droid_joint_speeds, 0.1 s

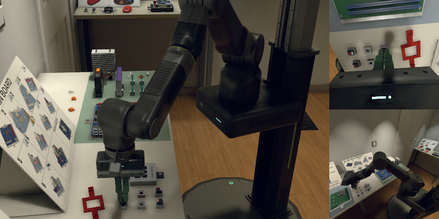R joints -38 62 57 0 61 147, 610 347 38, 0 0 -100, 94 -33 0, 3. Torso joints 434. Base. Camera 829 1122 705, -35 -81 -47, -92 39 0

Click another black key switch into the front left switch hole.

[0.00, -0.18, 0.12, 0.00, 0.06, -0.75, 1.00, 0.000, 0.000, 0.000, 0.00]
